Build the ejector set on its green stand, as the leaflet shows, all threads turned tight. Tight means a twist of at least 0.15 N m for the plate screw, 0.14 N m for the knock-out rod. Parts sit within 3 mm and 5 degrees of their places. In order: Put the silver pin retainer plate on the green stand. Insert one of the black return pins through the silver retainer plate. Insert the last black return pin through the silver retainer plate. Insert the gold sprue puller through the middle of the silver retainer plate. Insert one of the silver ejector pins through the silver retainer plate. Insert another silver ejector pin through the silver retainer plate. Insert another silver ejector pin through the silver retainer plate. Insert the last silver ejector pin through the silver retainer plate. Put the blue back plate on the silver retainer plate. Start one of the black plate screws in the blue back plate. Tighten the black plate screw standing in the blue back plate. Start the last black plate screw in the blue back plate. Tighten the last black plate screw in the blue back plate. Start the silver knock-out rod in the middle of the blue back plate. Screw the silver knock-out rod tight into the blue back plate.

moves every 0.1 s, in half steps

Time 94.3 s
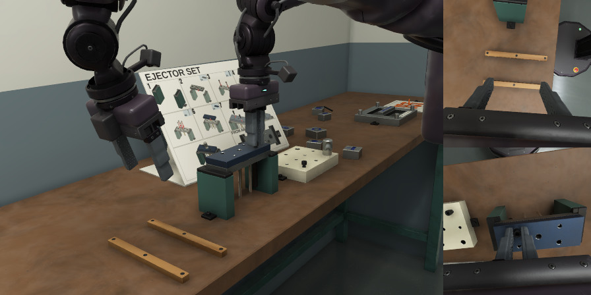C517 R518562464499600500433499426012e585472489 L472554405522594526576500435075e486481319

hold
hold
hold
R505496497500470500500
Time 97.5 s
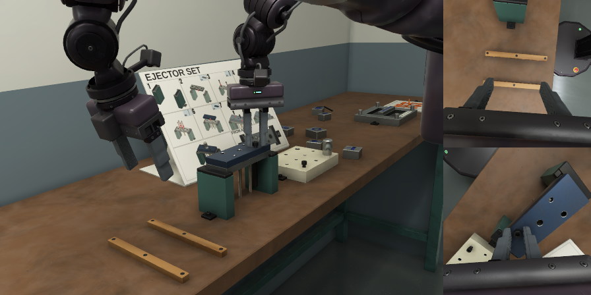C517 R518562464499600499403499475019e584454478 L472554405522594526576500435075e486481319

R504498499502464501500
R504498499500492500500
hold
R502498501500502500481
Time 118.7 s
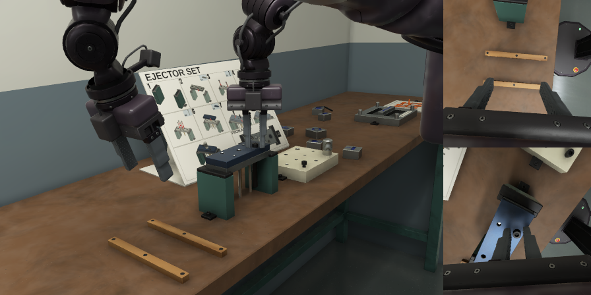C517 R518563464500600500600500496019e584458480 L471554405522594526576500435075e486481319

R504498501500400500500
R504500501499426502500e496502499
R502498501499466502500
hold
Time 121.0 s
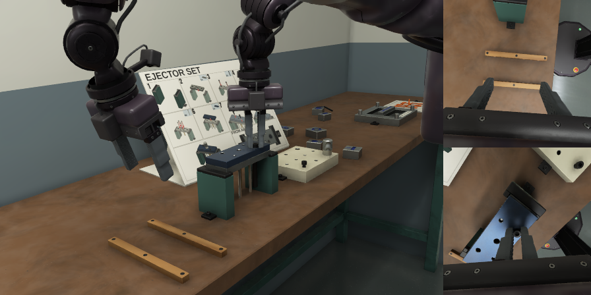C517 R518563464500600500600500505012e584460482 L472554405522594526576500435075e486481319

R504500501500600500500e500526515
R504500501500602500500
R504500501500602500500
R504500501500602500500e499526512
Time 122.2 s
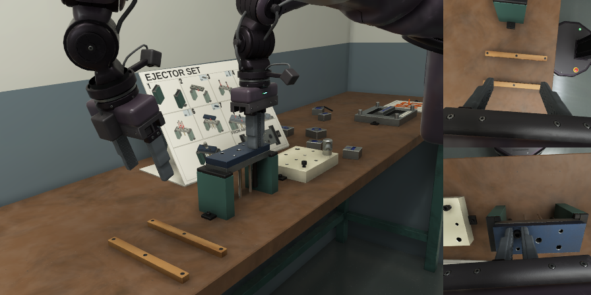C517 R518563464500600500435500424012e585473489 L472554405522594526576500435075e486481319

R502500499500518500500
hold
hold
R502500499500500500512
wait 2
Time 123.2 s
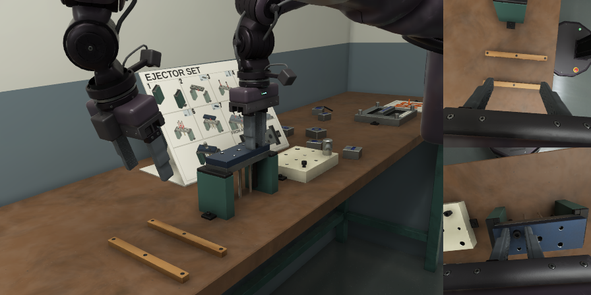C517 R518563464500600500433500426024e585474489 L472554405522594526576500435075e486481319

R502498501499450502500e498486493
R504498501500410500500
R504496501500392500500
R504496501500390500500e495474486
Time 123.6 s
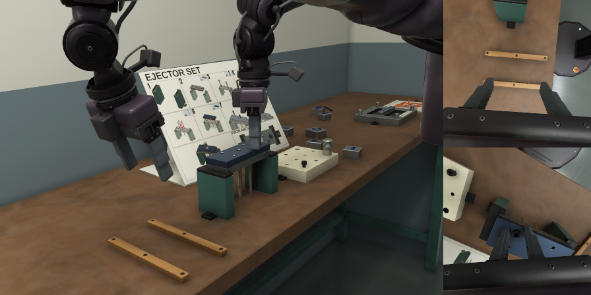C517 R518563464500600500494500400024e585470488 L471554405522594526576500435075e486481319

R502496501499390502500
R506492502499396502500
R516478510502422501500e510468492
R531468523502448501500e527466501
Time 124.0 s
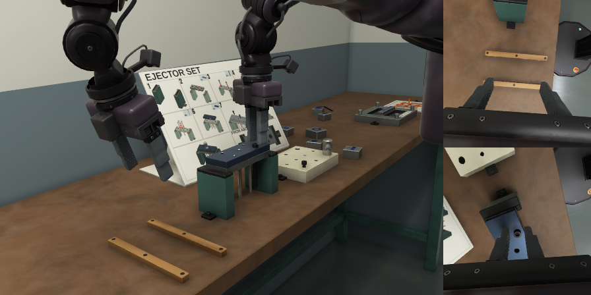C517 R519560465499600500557501418024e586463486 L471554405522594526576500435075e486481319

R555482542500460500500e548478521
R574504557498462499500e563490534
R582514566500462500500e569494535
R582516566500462500500e573510538
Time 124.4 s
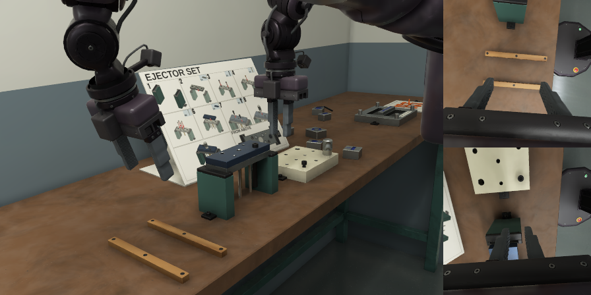C517 R535561478499600500579500438024e600460492 L472554405522594526576500435075e486481319

R578518563500462500500e574524539
R576526558500462500500e573540538
R557542542500462500500e546546529
R535558524502460501500e515548521
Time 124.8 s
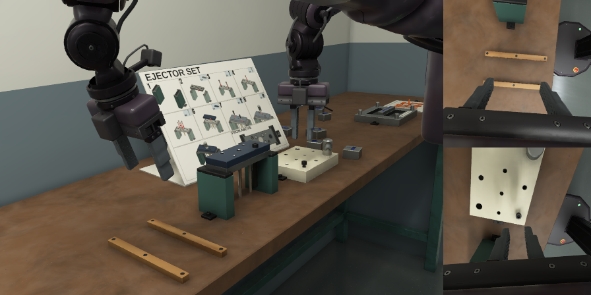C517 R547567488499600499592500460024e615467500 L472554405522594526576500435075e486481319

R516562510502460499500e492538512
R504556501500464500500
R501550498500472500500e484534506
R501542498502482501500e490538508
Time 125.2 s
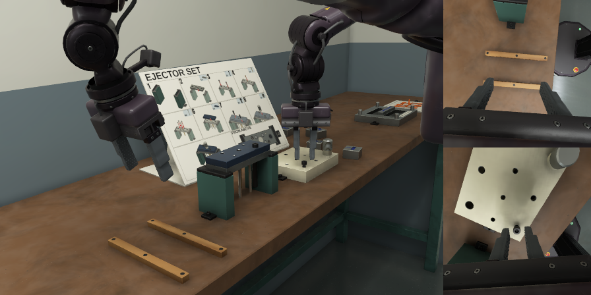C517 R549581490500600500599500488024e614475503 L471554405522594526576500435075e486481319

R502524499
hold
hold
hold
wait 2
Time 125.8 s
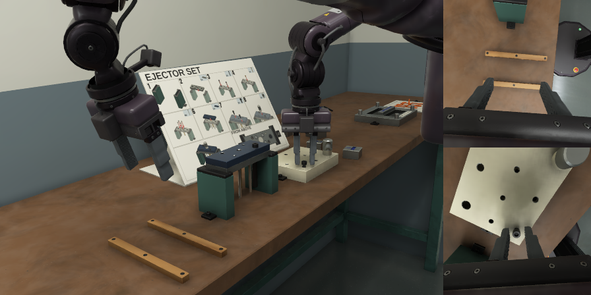C517 R549583490500600500599500489024e614478503 L472554405522594526576500435075e486481319

R502498501500500500476
hold
R500498500
hold
hold
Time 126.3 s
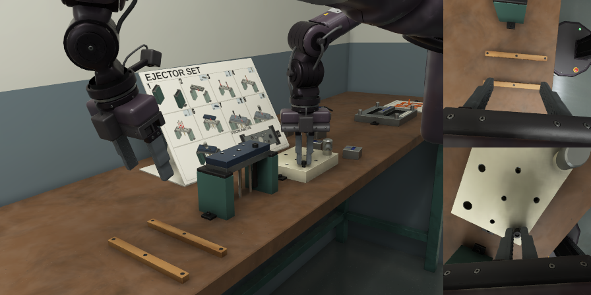C517 R549582490500600500599500489012e613477503 L472554405522594526576500435075e486481319

R502498499
hold
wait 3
R502494499499496502500
R502466499499482502500
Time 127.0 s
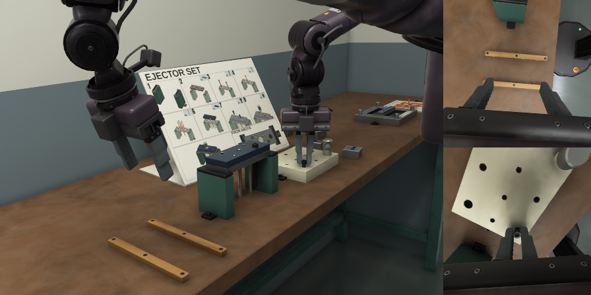C517 R549581490499600500600501492012e614477503 L472554405522594526576500435075e486481319

R502434501500470500500
R502410501500464500500
R499398498500460500500e512446485
R483400485501460498500
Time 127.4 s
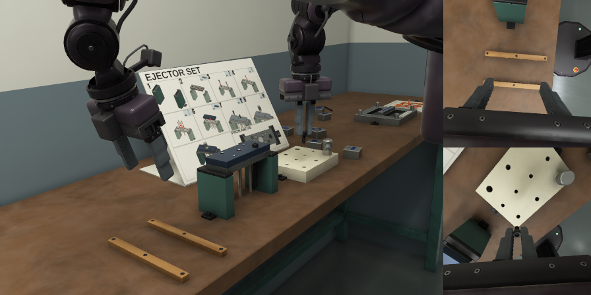C517 R548561489499600500598501520012e618468501 L472554405522594526576500435075e486481319

R460416471501462498500
R434452453500462500500
R417484440500462500500
R411498437500462500500e399490458
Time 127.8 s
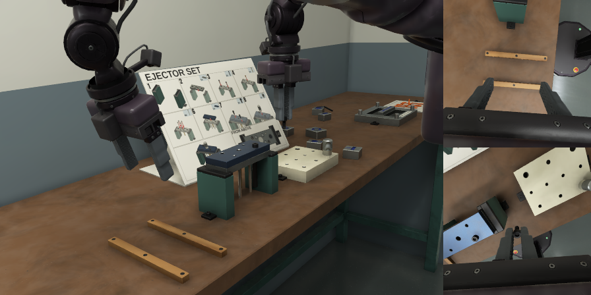C517 R535552480500600500590500544012e605461495 L472554405521594526576500435075e486481319

R410500436499462502500e403492451
R412498435499462502500
R414498435499462502500
R413498437499462502500
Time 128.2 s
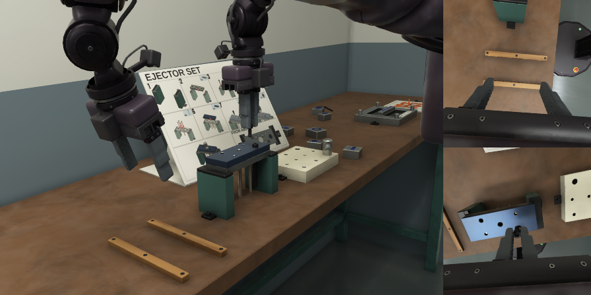C517 R513552464500600500570500571012e585460483 L472554405522594526576500435075e486481319

R417502440499462502500
R438516454499470502500
R464528474501482502500
R486520490501492502500
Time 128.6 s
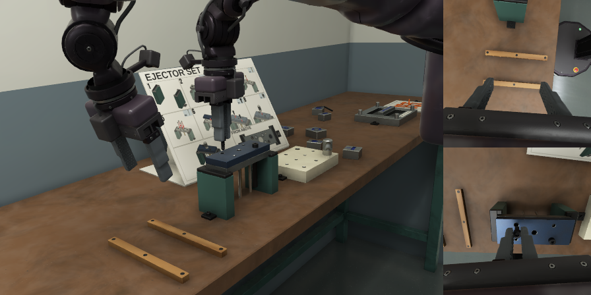C517 R500557455500600500555500584012e572463471 L471554405522594526576500435075e486481319

R501506498
R504498501500500500500
hold
hold
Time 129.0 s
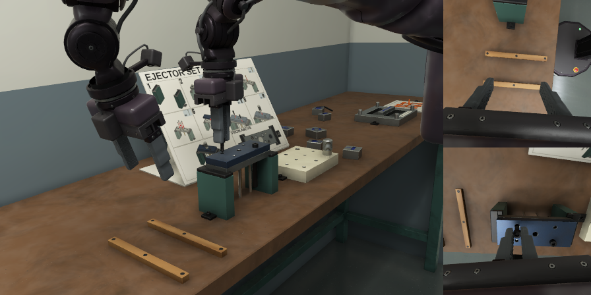C517 R500557456500600500555500584012e571464470 L472554405521594526576500435075e486481319

R504506501
R504512501
R504516501
R504516501
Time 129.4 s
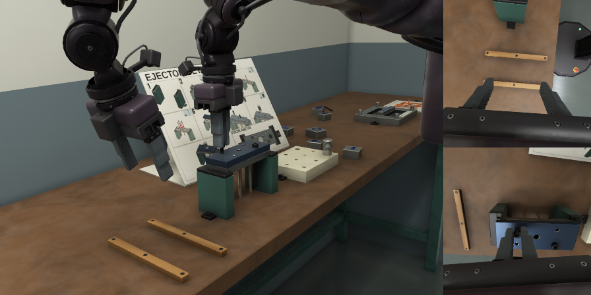C517 R500560456500600500555500584012e571465471 L472554405522594526576500435075e486481319

R504514501
R504512501500508500500
R504508499500546500500
R504504499500588500500e496524507
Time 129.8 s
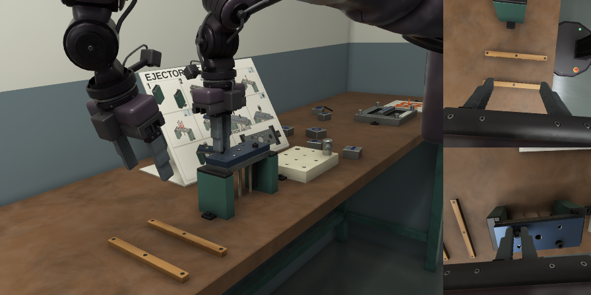C517 R500562456500600500573500568012e570468472 L472554405522594526576500435075e486481319

R504504499498608499500
R504504499498610499500e496524507
R504504499500612500500e497518503
R506504500500612500500e498508499
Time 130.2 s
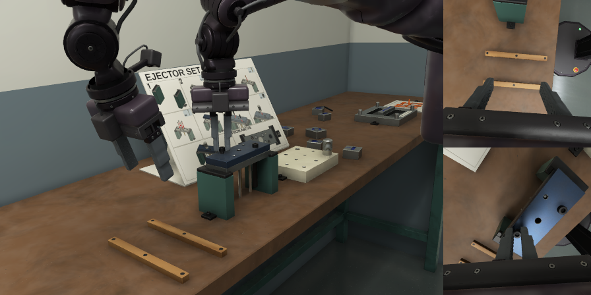C517 R500562456500600500600500502012e570471473 L472554405522594526576500435075e486481319

R504504499498610499500e499502498
R505504497498612499500e496506499
R505504497500612500500e496508499
R505504497500610500500e495504495
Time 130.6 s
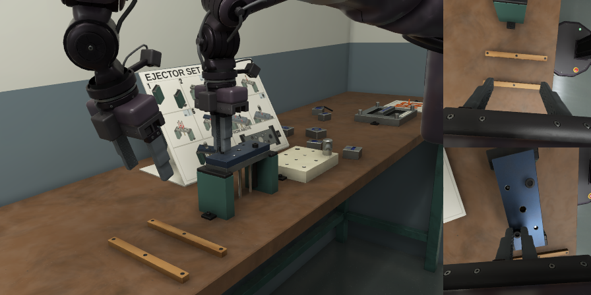C517 R500562456499600500561500421012e570471474 L472554405522594526576500435075e486481319

R505504497498610499500e495506497
R505504497498612499500e495506497
R503504497500612500500e495504495
R502504499500612500500e495510497
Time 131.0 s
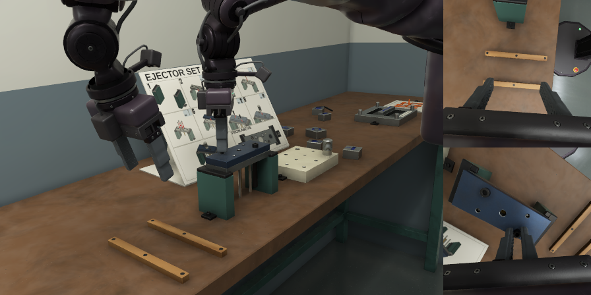C517 R500562456499600500482500402012e570471474 L472554405522594526576500435075e486481319

R502504499498612499500
R502504499498604499500
R502504499498564499500e497518503
R502504499499524502500
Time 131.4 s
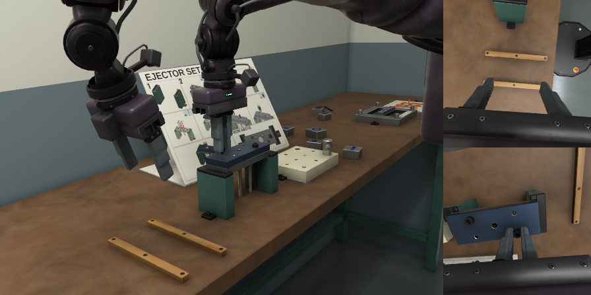C517 R500562455500600500430500429012e570475475 L472554405522594526576500435075e486481319

hold
hold
R504504499498500499510
R504504499498500499507
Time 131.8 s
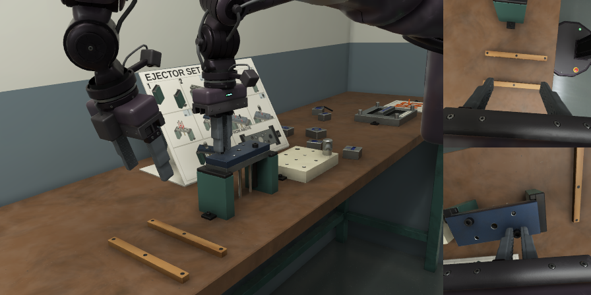C517 R500562455500600500429500430012e570475475 L472554405522594526576500435075e486481319

hold
hold
hold
hold
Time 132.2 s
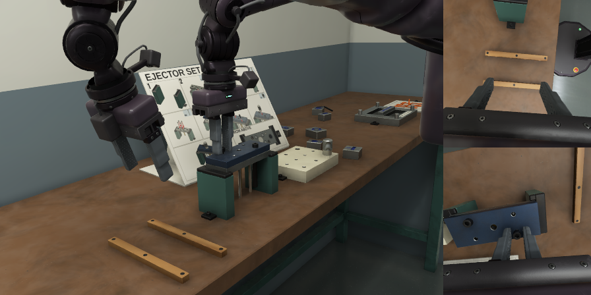C517 R500563455500600500429500430019e570475475 L471554405522594526576500435075e486481319

R504498501500492500500
R502498501500454500500
R502498499501412502500e495480486
R504498499501392502500
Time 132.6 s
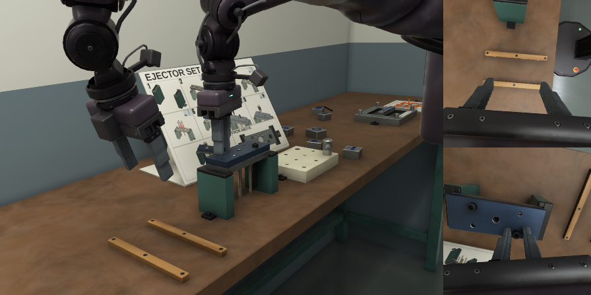C517 R500562455499600500467500406019e570473474 L471554405522594526576500435075e486481319

R504498501500390500500
R504498501500390500500e496472478
R502498501500390500500
R504498499500390500500
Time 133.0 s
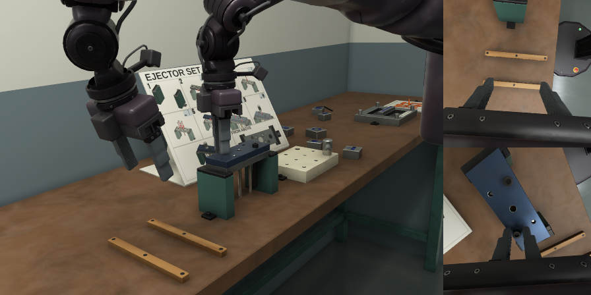C517 R500562455500600500548500412019e570466471 L472554405522594526576500435075e486481319

R504498499499390502500
R504498501501390502500e499472475
R504498501502390501500
R504498501500390500500e495496488
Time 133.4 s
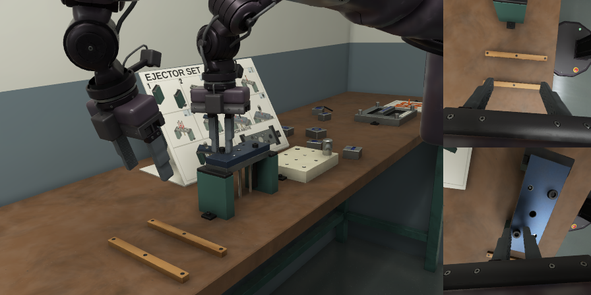C517 R500562455500600500597500477019e571460466 L472554405522594526576500435075e486481319

R502498501500390500500e498506501
R504500501500390500500e496508501
R504498501500390500500e497504497
R504498499499390502500e495504497
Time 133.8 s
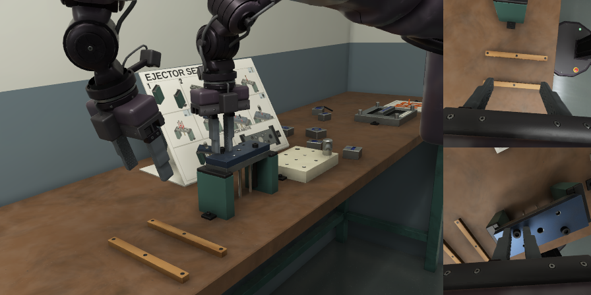C517 R500562456500600500582500557019e570461466 L472554405522594526576500435075e486481319

R502498499499390502500e496504499
R502498501499390502500e495506497
R504500501502390501500e495506497
R504498501502390501500e495504495
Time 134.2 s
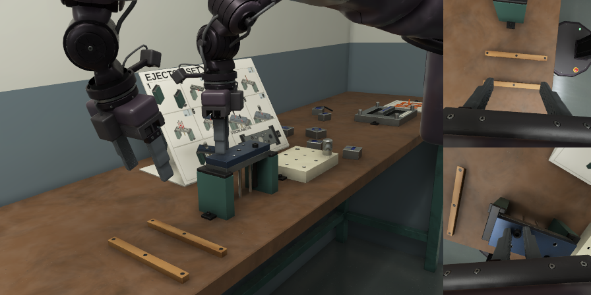C517 R500562455500600500514500599019e571460467 L472554405522594526576500435075e486481319

R504498499500388500500e495502495
R504498499500388500500e495502495
R504498501500390500500e497504497
R504500501499390502500e497504497
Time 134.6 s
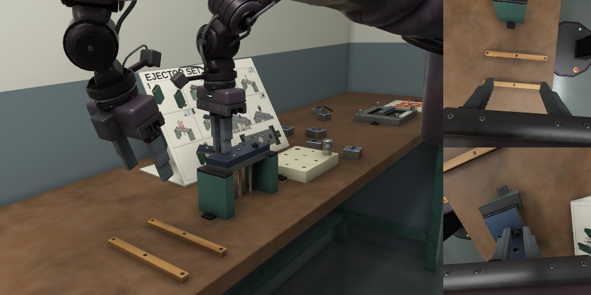C517 R500562455500600500435500576019e571460466 L472554405522594526576500435075e486481319

R502500501499390502500e496506499
R502498501500390500500e495504497
R502498501500390500500e494502492
R504498499500390500500
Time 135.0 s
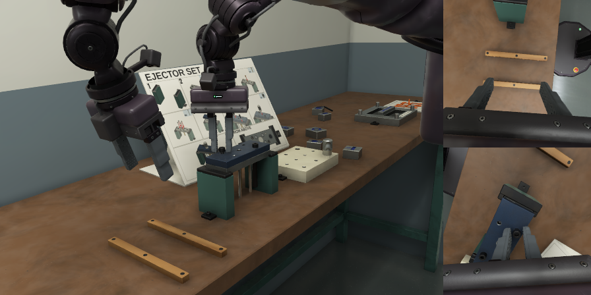C517 R500562456500600499400500503019e571460466 L472554405522594526576500435075e486481319

R504498499500398500500
R504498501500436500500
R504498501499478502500
hold
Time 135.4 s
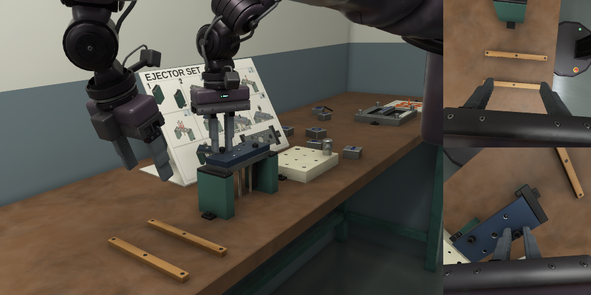C517 R500562456499600499407499464019e571456463 L472554405522594526576500435075e486481319

R504498501500500500500
hold
R502498499500500500481
hold
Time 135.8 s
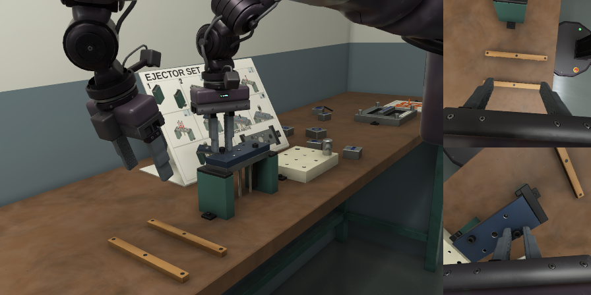C517 R500562456500600499407499464019e571456463 L472554405522594526576500435075e486481319

hold
hold
hold
hold
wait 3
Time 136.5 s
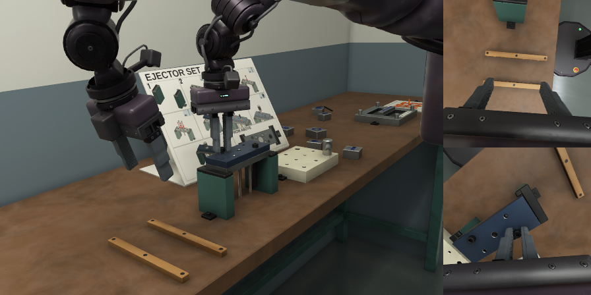C517 R500562456500600499407499464012e571456463 L472554405522594526576500435075e486481319

hold
R504500501500508500500
R502500499500548500500
R502500499500588500500
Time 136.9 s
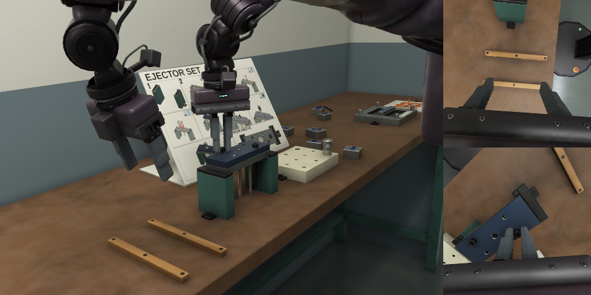C517 R500562456500600500404500471012e571458464 L472554405522594526576500435075e486481319

R502500499500606500500
R504500499500610500500
R504500499500610500500
R504500499498612499500
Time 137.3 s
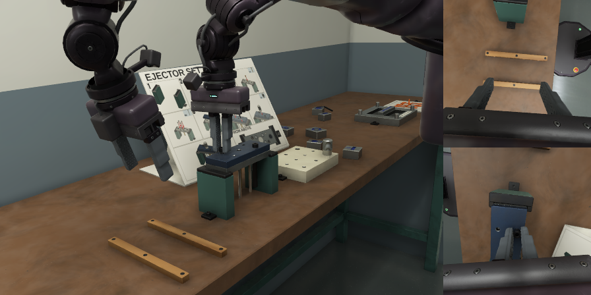C517 R500562456500600500412500548012e570463469 L471554405522594526576500435075e486481319

R504500499499610502500
R504500499500610500500
R504500499498610499500
R504500499498610499500e494526507
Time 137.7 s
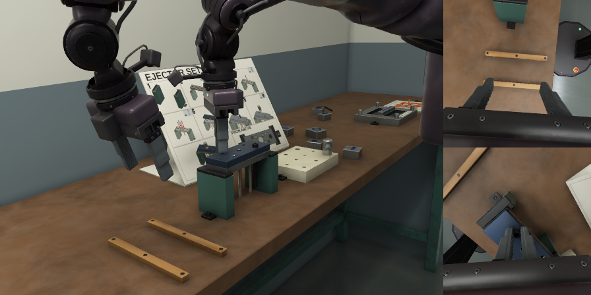C517 R500562456500600500477500597012e570470473 L472554405522594526576500435075e486481319

R504500499500610500500e496514501
R504500499500610500500e495506497
R504500499500610500500e495502495
R504500499500610500500e497506497
